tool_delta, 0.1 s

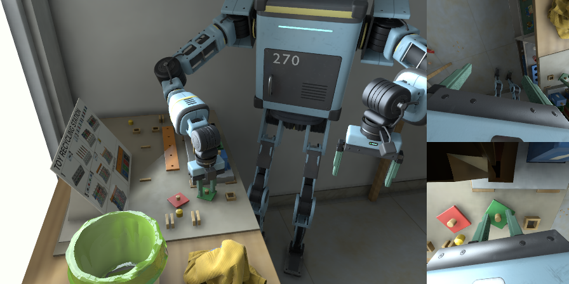R -19 738 855, 1 100 0, 92 -1 40, 34. L 367 503 641, 0 100 0, -94 0 35, 110. Base. Camera 771, 0 54 84, 100 -1 0

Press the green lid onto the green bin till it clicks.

R500500501500500500466 L500500500 B500500500
